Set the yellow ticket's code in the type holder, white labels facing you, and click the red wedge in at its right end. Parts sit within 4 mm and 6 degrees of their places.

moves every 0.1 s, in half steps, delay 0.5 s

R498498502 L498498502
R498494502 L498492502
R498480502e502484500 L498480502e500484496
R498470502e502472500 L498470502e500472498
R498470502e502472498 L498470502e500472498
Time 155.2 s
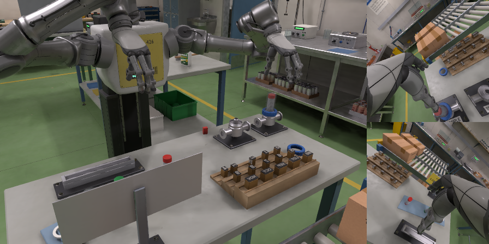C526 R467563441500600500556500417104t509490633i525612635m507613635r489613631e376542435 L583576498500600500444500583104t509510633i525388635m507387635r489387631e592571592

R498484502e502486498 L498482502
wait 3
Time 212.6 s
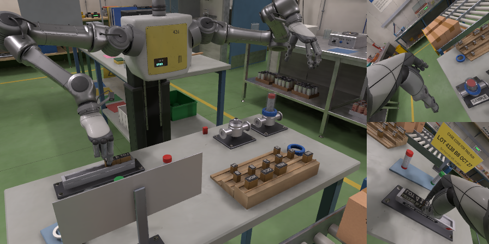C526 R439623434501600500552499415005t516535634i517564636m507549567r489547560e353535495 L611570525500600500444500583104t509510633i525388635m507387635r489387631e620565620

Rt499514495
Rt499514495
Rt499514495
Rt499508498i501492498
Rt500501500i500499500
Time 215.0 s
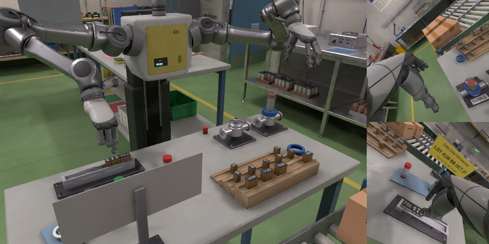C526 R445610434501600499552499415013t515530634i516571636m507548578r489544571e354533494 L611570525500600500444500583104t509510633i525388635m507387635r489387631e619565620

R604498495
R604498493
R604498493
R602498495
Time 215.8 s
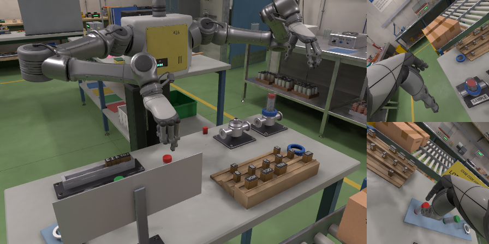C526 R490607430501600500552500415013t515530634i516571636m506547580r489544571e387556467 L611570525500600500444500583104t509510633i525388635m507387635r489387631e620565620

R602498493
R600502493
R596508493
R580522492
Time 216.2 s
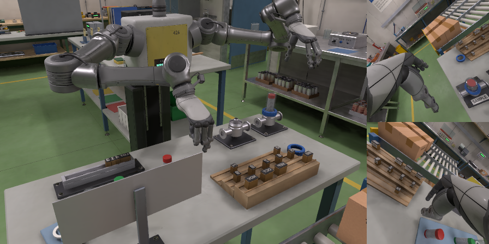C526 R513607428500600501552501415013t515530634i516571636m506547580r489544571e410561460 L611570525500600500444500583104t509510633i525388635m507387635r489387631e620565620

R550538495e555520513
R522542497e530518508
R504534498498500498500e514518505
R496522500e506518504
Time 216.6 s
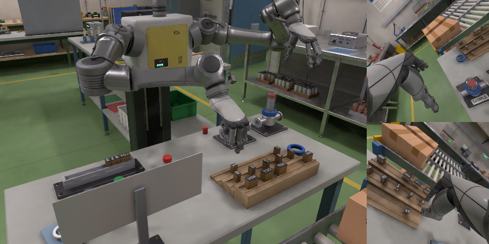C526 R536607426500600501552501415013t515530634i516571636m506547580r489544571e434563459 L611570525500600500444500583104t509510633i525388635m507387635r489387631e620565620

R496508500
hold
hold
hold
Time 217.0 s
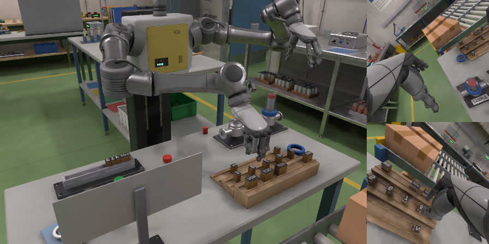C526 R549614425500600501552501415013t515530634i516571636m506547580r489544571e447566461 L611570525500600500444500583104t509510633i525388635m507387635r489387631e620565620

hold
R494498500
hold
R496498500
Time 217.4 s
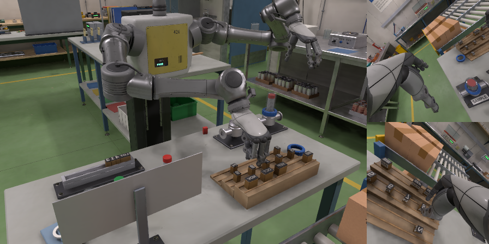C526 R550617425500600500552500415013t515530634i516571636m506547580r489544571e447568462 L611570525500600500444500583104t509510633i525388635m507387635r489387631e619565620

hold
hold
R496510500
R496520500500502500500
R496524500
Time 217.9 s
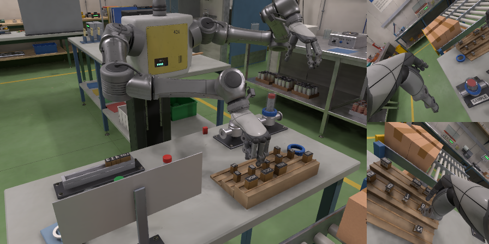C526 R549617425500600500552500415013t515530634i516571636m506547580r489544571e446568462 L611570525500600500444500583104t509510633i525388635m507387635r489387631e620565620

R496522500
R496516498
R496510498
hold
R498500502
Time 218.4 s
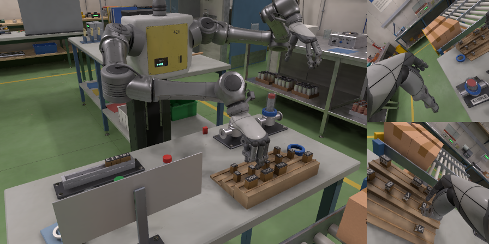C526 R549620425500600500551500414013t515530634i516571636m506547580r489544571e446570462 L611570525500600500444500583104t509510633i525388635m507387635r489387631e620565620

hold
hold
Rt500501500i500497500
Rt501504500i501494500
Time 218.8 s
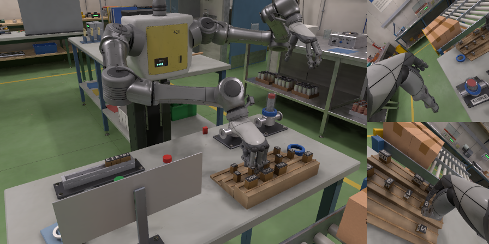C526 R549624424500600500551500414013t515530634i516571636m506547580r489544571e446572462 L611570525500600500444500583104t509510633i525388635m507387635r489387631e620565620

Ri501493500
Rt501504500i501493499
Rt500504500i500493499
Rt500503499i500495498
Rt501509497i501491497m500500498r500500498
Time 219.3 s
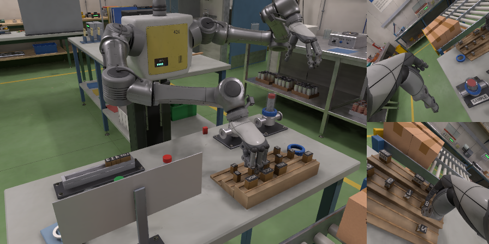C526 R549624424500600500551500414012t515530634i517570636m506547580r489544571e447572462 L611570525500600500444500583104t509510633i525388635m507387635r489387631e620565620

Rt501515495i502487495m500500496r500500497
R496494500t501515496r500500497
R496476500t501514496i502487496m500500497r500500497
R496452502t501514496m500500497r500500497
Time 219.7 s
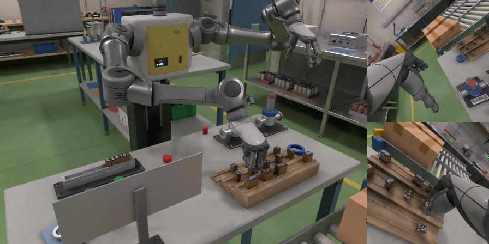C526 R549624425500600500551500414006t516533635i517564636m506547580r489544571e447572462 L611570525500600500444500583104t509510633i525388635m507387635r489387631e620565620

R488428503t501514496m500500497r500500497
R474414501t501514496m500500497r500500497e481454489
R446426503t501514496m500500497r500501497e453458486
R416450504t501514496m500500497r500501497e425468486
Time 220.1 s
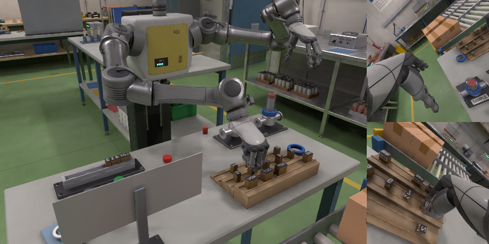C526 R549623424500600500551500414005t516534634i517563635m507547577r489544568e446572462 L611570525500600500444500583104t509510633i525388635m507387635r489387631e620565620

R396474505t501514496m500500497r500501497
R390490504t501514496m500500497
R390500504t501514496m500501497r500501498
R390502506t500514496r499502499
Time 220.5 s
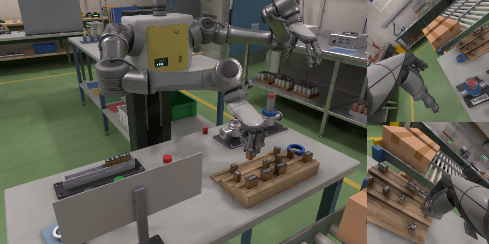C526 R545608425500600500551499414005t516534634i517563636m507547573r489544564e444565460 L611571525500600500444500583104t509510633i525388635m507387635r489387631e620565620

R390500506t500514496
R390500506t500514496i502486495
R390500506t500514496e403474527
R390500506t500514496
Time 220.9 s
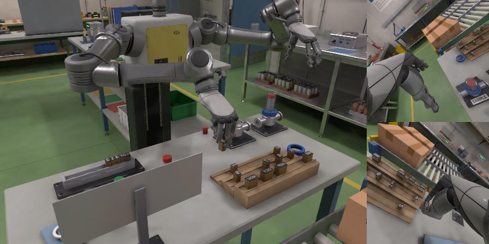C526 R523602426501600499551499414005t516534634i517563636m507548570r489545561e423560458 L611570525500600500444500583104t509510633i525388635m507387635r489387631e620565620

R392500505t500514496
R392502507t500514496
R392500507t500514496
R392498505t500514496
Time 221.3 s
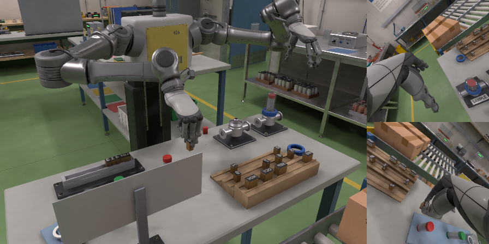C526 R503603427501600499551499414005t516534634i517563636m507548568r489547560e400558462 L611570525500600500444500583104t509510633i525388635m507387635r489387631e620565620

R394498505t500514496
R392500505t500514496
R392500505t500514496
R396504507t500514496
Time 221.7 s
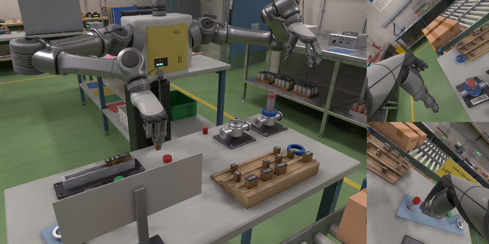C526 R476603428500600500551499414005t516534634i517563636m507548568r488547560e378551472 L611570525500600500444500583104t509510633i525388635m507387635r489387631e620565620

R406522509t500514496
R422542508t500514496
R456554508t500514496
R486558507t500514496
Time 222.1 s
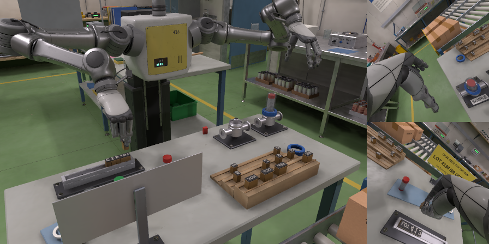C526 R455603429500600500551500414005t516534634i517563636m507548568r488547560e360539486 L611570525500600500444500583104t509510633i525388635m507387635r489387631e619565620

R502546506t500514496
R504528506t500514496
R502512504t500514496
R500502504t500514496
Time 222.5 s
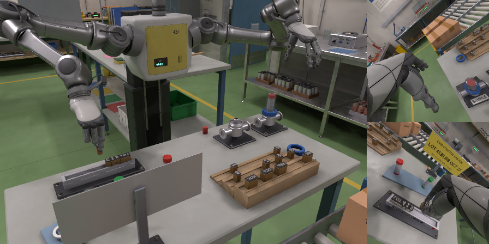C526 R433610430500600500551500414005t516534634i517563636m507548568r488547560e352527500 L611570525500600500444500583104t509510633i525388635m507387635r489387631e619565620

Rt500514496
Rt500514496
Rt500514496
Rt500514496
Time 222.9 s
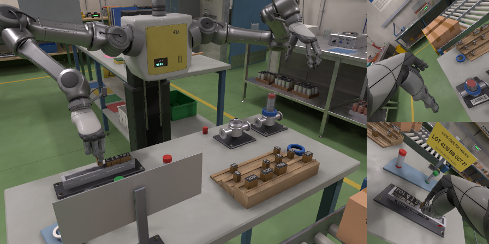C526 R433619431500600500552500414005t516534634i517563636m507548568r488547560e352531498 L611570525500600500444500583104t509510633i525388635m507387635r489387631e619565620

R502496502t499514496
Rt499514496
R502498502t499514496
Rt499514496
Rt499514496
Rt499514496
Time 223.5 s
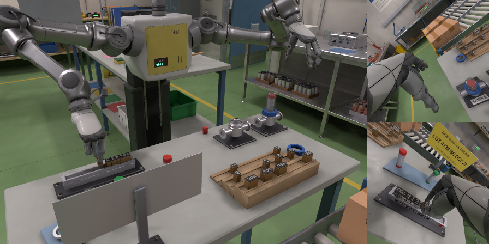C526 R433619431500600500551500414005t516534634i517563636m507548568r488547560e352531497 L611570525500600500444500583104t509510633i525388635m507387635r489387631e619565620

R500500504t499514496
R502504504498500498500t499514496
R504508506498502496500t499514496
R504508506t499514496
R504508504t499514496
R502508502t499514496
